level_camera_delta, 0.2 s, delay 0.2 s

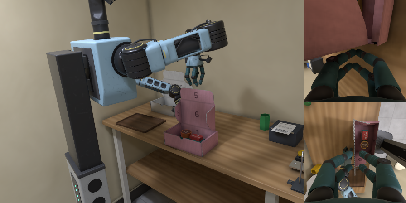R 186 296 1161, 0 100 0, -68 0 -73, 13, tips 19 -13 131, 19 16 131, -19 17 131, -19 -15 131. L 172 561 1241, 36 78 -51, -58 62 54, 0, tips 19 7 131, 19 -5 131, -19 -13 130, -19 1 129. Base. Camera 1410, -3 31 95, 100 10 0

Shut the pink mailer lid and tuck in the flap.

R501500498500500500487t500508500i500492500m500492500r500508500 L501500499t500497499i500506498m500502499r500499499 B500500500
